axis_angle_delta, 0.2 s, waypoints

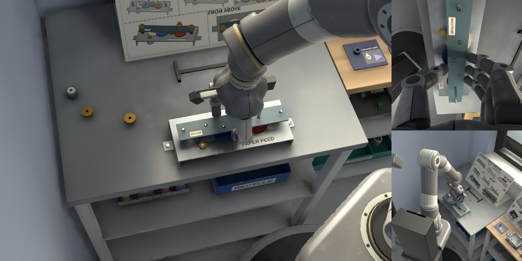R 449 -24 67, 5 -4 -100, 84 -54 6, 36, tips 0 -31 176, 30 28 178, 0 28 178, -30 29 178. Base. Camera 144 446 1004, 32 -37 -87, -71 -70 4

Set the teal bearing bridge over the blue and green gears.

position: 0.0 0.0 0.0; gripper: 2.1; thumb: 0.0 0.7 -0.1; index: 0.0 -0.4 -0.1; middle: 0.0 -0.4 -0.1; ring: 0.0 -0.5 -0.1
base: 0.0 0.0 0.0
